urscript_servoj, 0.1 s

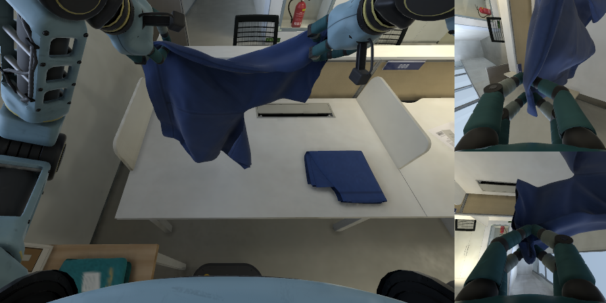R joints 103 59 -73 121 72 -85 -34, 524 -195 1380, 72 6 -69, -10 100 -1, 0, tips 19 -2 131, 19 6 132, -19 8 130, -19 -9 130. L joints 68 28 -33 120 43 -115 45, 523 144 1381, 72 -6 -69, -69 7 -72, 0, tips 18 -1 129, 19 -14 134, -19 -8 133, -19 7 132. Torso joints 885. Base. Head 0 55. Camera 127 0 1574, 57 0 -82, 0 -100 0
servoj([1.8009, 1.0355, -1.2698, 2.1196, 1.2533, -1.4899, -0.5995]) # right
rq_move(255) # right
set_thumb([0.019, -0.002, 0.131]) # right
set_index([0.019, 0.006, 0.132]) # right
set_middle([-0.019, 0.008, 0.130]) # right
set_ring([-0.019, -0.009, 0.130]) # right
servoj([1.1890, 0.4888, -0.5743, 2.0895, 0.7452, -2.0147, 0.7801]) # left
rq_move(255) # left
set_thumb([0.018, -0.001, 0.129]) # left
set_index([0.019, -0.014, 0.134]) # left
set_middle([-0.019, -0.008, 0.133]) # left
set_ring([-0.019, 0.007, 0.132]) # left
set_torso([0.885])
set_base([0.000, 0.000, 0.0000])
set_head([0.0004, 0.9615])

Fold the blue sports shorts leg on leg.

servoj([1.8172, 1.1123, -1.2386, 2.1544, 1.3602, -1.5342, -0.6511]) # right
set_thumb([0.019, 0.027, 0.110]) # right
set_index([0.019, -0.036, 0.095]) # right
set_middle([-0.019, -0.028, 0.100]) # right
set_ring([-0.019, 0.028, 0.102]) # right
servoj([1.2902, 0.5251, -0.6600, 2.1189, 0.9141, -2.0440, 0.9212]) # left
set_thumb([0.019, -0.027, 0.110]) # left
set_index([0.019, 0.035, 0.095]) # left
set_middle([-0.019, 0.035, 0.096]) # left
set_ring([-0.019, -0.035, 0.096]) # left
set_torso([0.884])
set_head([0.0004, 0.9601])
